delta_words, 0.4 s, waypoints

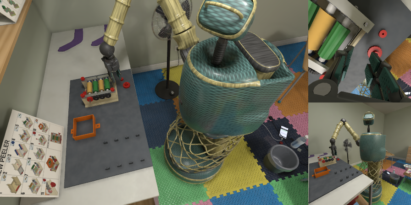R -298 878 865, 1 100 -2, 82 0 57, 38. Base. Camera 1012, -3 81 59, 100 4 0

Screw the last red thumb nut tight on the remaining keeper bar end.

R right 4 down 15 away 34 ccw 31 B500500500
